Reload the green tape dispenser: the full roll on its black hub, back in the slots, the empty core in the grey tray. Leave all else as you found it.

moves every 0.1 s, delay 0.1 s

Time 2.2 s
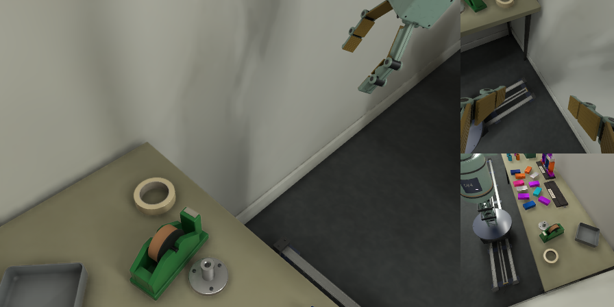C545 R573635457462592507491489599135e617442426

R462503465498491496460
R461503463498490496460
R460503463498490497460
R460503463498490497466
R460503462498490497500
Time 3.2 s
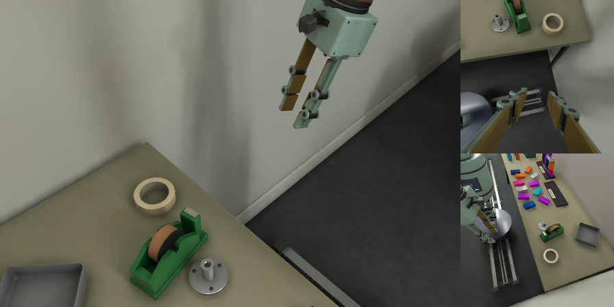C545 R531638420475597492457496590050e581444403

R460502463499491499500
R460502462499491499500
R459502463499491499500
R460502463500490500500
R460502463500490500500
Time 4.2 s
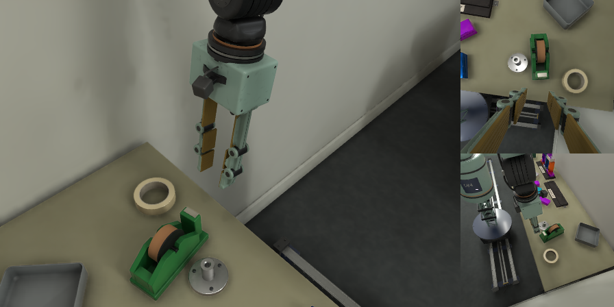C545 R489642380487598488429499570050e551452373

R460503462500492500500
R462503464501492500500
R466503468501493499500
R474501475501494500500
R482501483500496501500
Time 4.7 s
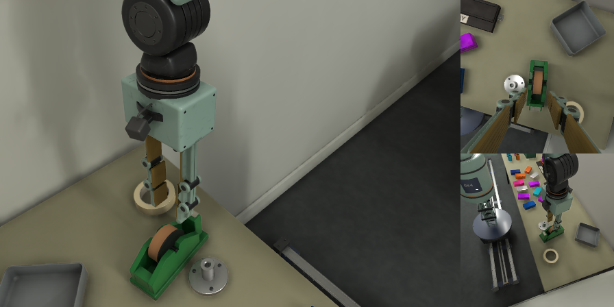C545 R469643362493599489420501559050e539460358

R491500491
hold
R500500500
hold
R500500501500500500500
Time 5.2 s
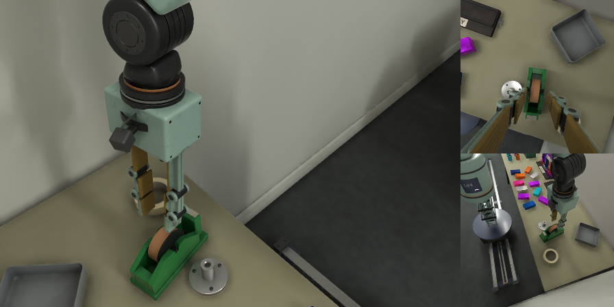C545 R466643358492599489418500557050e536461355

R500503500
R501508499
R502516498
R503523498500499500500
R502526498
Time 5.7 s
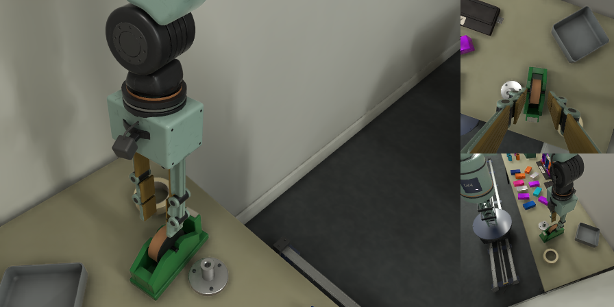C545 R466648358492599489418500557050e535463355

R501524498
R502518499
R501511499
R500505500
hold
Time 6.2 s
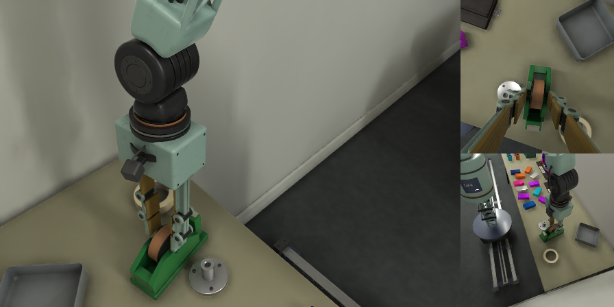C545 R467658357492599488418500557050e529470356

R500501500
R500500500500500500471
hold
hold
hold
hold
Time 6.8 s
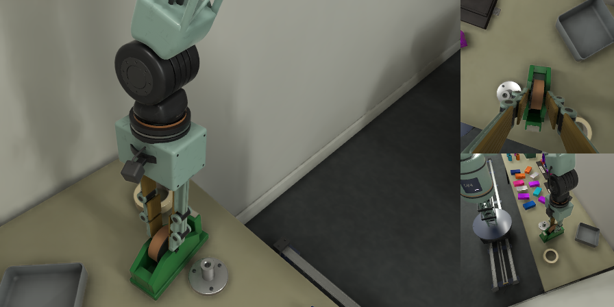C545 R467658357492599489418500557041e529471356

hold
hold
hold
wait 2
R500496500
R500491500
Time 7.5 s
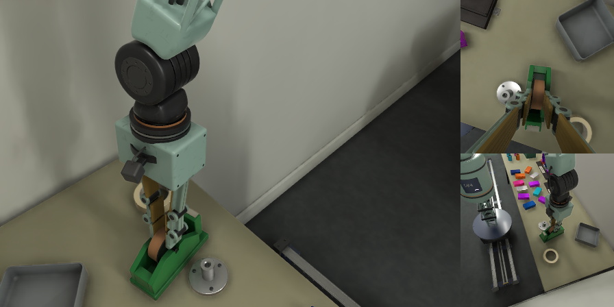C545 R467658357492599489418500557026e529471356

R501482500
R500475500
R501471500498501499500
R502474500496502498500
R504481501493505496500
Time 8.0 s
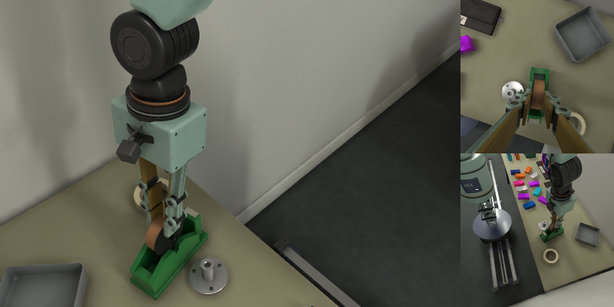C545 R467647357492599487418501557026e534464355

R507487502489507494500
R507492502486509493500
R508494501484510493500
R508496500483510493500
R509498501482510494500
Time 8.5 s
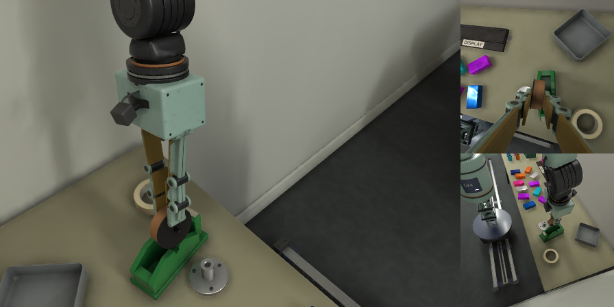C545 R471641358499595468429522567026e537463364

R509499501482510494500
R510500501482510494500
R511502500482510494500
R511502500483510494500
R511503500483510494500
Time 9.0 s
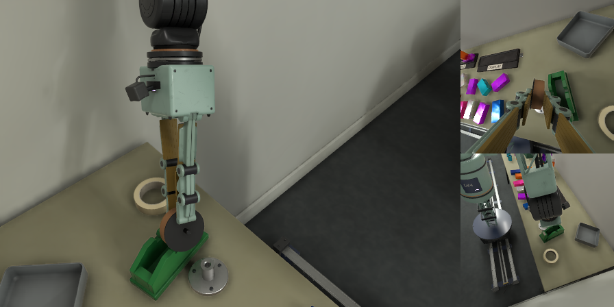C545 R476640358501581442445549568026e535472380

R511503500482510494500
R510506501482510494500
R509509501483510494500
R508513501483510494500
R507515501483510494500
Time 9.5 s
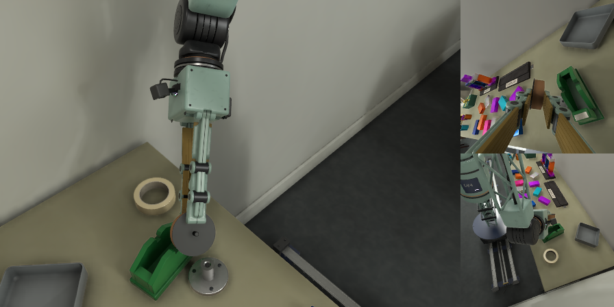C545 R481643358496561421463573558026e533485396

R506516501483511494500
R507516501483511494500
R508516501483510495500
R507516500483510495500
R507516499483510494500
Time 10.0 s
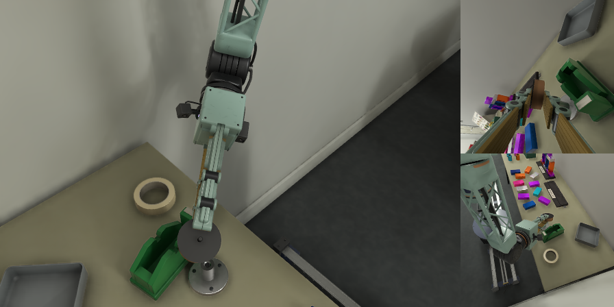C545 R485651358485536408481590538026e531507413

R507516499484510494500
R508517499484511495500
R508516499484511495500
R507515498485510495500
R506513498487508495500
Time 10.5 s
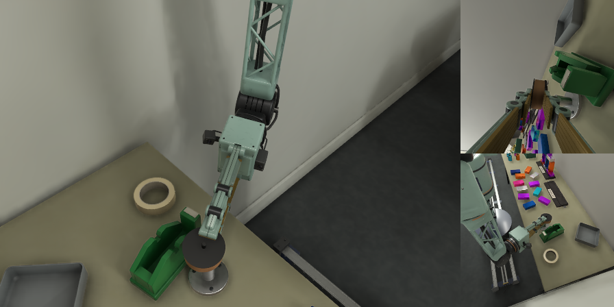C545 R489660358470511405495599513026e530532425

R505510499490505497500
R503506500494504498500
hold
hold
hold
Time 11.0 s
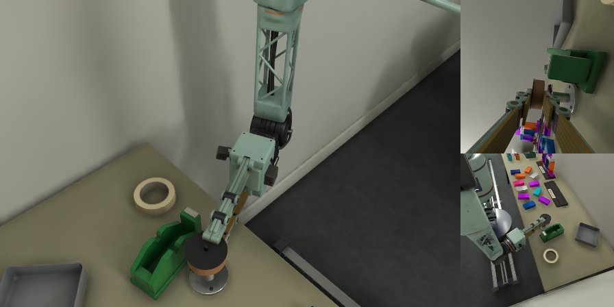C545 R490663357462500407500600500026e530546429

R500503499499499500500
R500506499
R500511500
R501513500499501500500
R500511500
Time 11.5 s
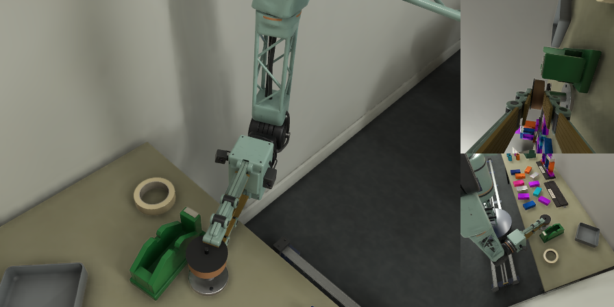C545 R490666357464499407500600499026e529549429

R500508500
R500504500
R500502500501500500515
hold
hold
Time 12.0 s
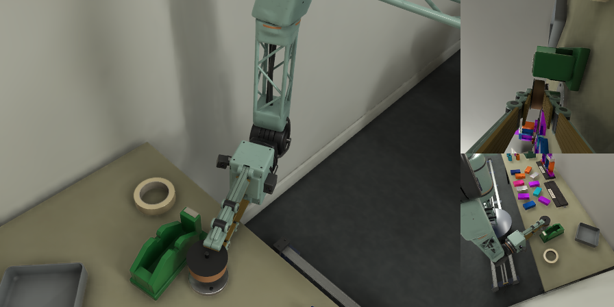C545 R490669357463499407500600499026e529553430

hold
hold
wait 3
R501500504
R503500508499500499500
R505500512498501497500
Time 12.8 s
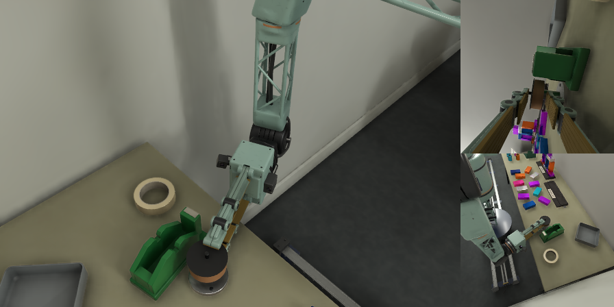C545 R491670358463499407500600499041e530553430

R507500513497502495500
R509499512495503492500
R509498510492504490500
R509498507491505487500
R509498506490506486500
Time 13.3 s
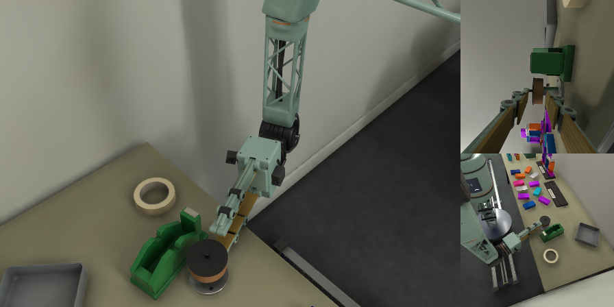C545 R494669364458496409511599491041e534554436

R509497504489506486500
R508498504489506486500
R507497503490505486500
R506496500490505486540
R505495497489505486540
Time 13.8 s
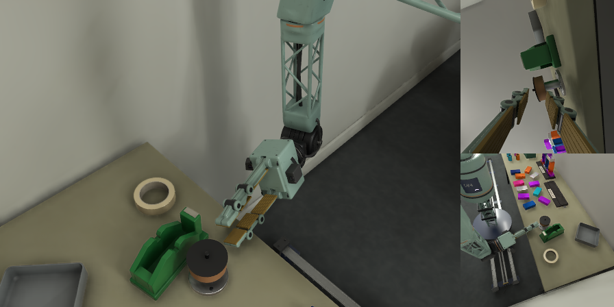C545 R499668366447492416534589470041e539557442

R503494496489505486540
R501495495489505486540
R500497493489505486528
R499501492490505486500
R498503493490505486500
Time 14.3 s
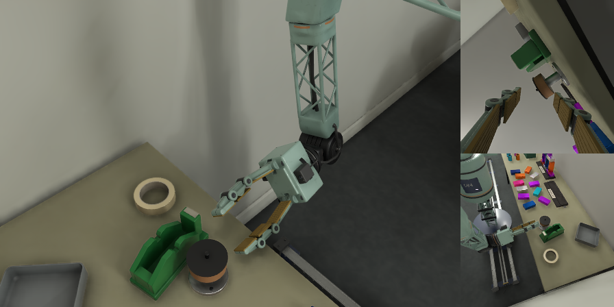C545 R500665364436491423551570450085e539556442

R498504493489505486500
R497505492489505486500
R497506492490506486500
R497505492490506486500
R497505493490505486500
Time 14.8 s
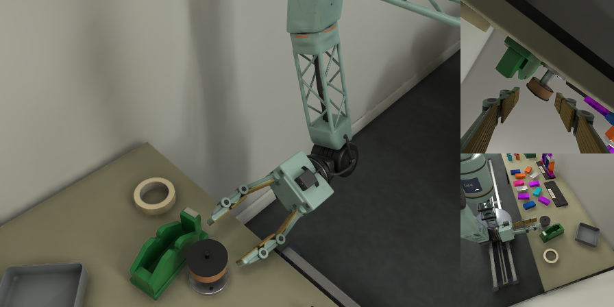C545 R499668360427495432560544433085e536558439

R496505493490505485500
R496505493490505485500
R496504492490506486500
R494504491491505488500
R491504490493504490500
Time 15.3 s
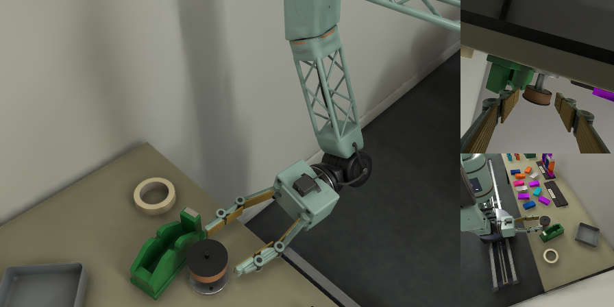C545 R497670356420503440560513421085e532558433

R488503489495503493500
R487501489
R489500491499501499500
R493500495
R496500498
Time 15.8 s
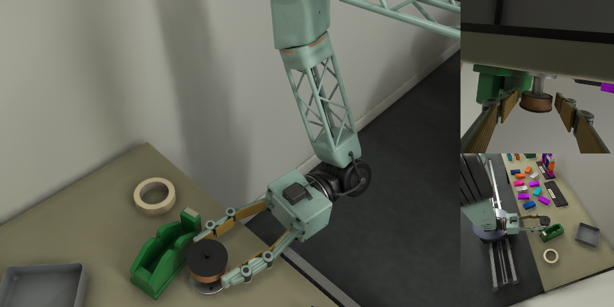C545 R491671350418507443557500418085e525556424

R498500499
hold
R500500500500500500483
hold
hold
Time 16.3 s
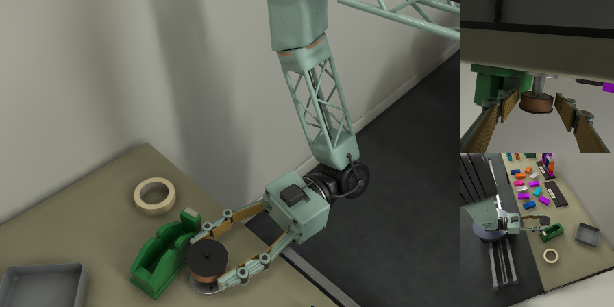C545 R490671350418507443557500418085e524556423

hold
hold
hold
hold
hold
R500502500
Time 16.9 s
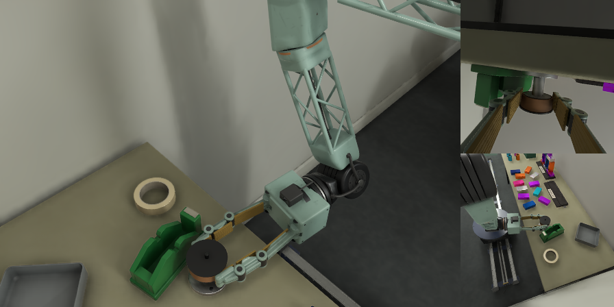C545 R490671350418507443557500418069e524556423

R500503500
R500505500
R500507500
R500506500
R500504500
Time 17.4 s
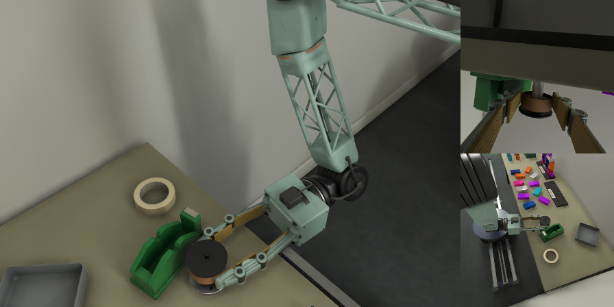C545 R490674350418506443557500418069e523558423

hold
R500501500501500500508
hold
hold
hold
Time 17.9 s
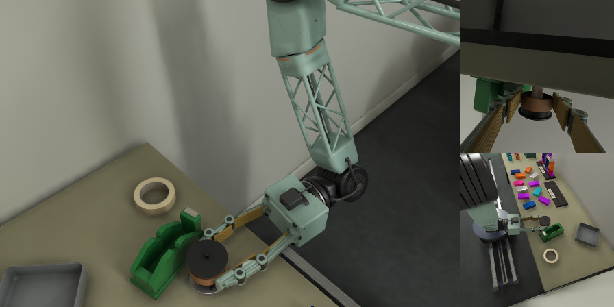C545 R490674350418507443557501418075e523559423

hold
hold
R500497500
R500494500
R500493500
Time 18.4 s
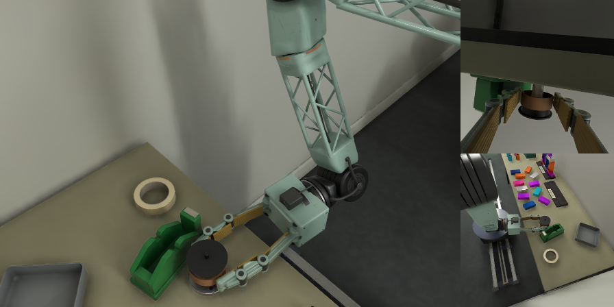C545 R490673350418507443557500418078e523559423

R500494500
hold
R500498500
R500499500499500500490
hold
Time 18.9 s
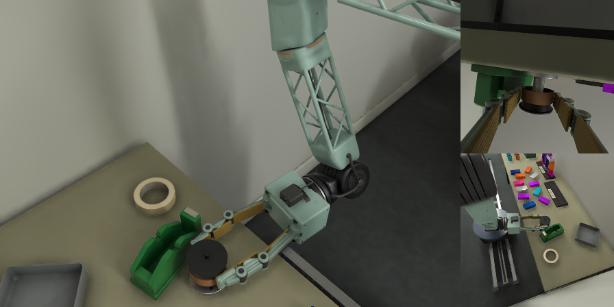C545 R490671350418507443557500418078e524556423

R500501500500500500500
hold
hold
hold
R500501500
R500503500
